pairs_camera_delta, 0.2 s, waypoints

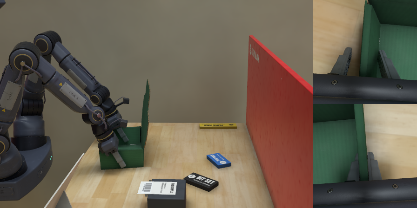R -131 230 1426, 46 84 29, 7 29 -95, 9. L -138 148 1654, 48 83 28, 7 28 -96, 47. Base. Camera 649, -4 -96 -29

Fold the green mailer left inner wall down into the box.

R: position x=+1 y=+3 z=+0 rotation rx=+0.1 ry=+0.2 rz=-0.6 grip=-9 | L: position x=+0 y=-1 z=+1 rotation rx=+0.0 ry=-0.5 rz=-0.1 grip=-40 | base forward=+0 left=+0 turn_left=+0.0
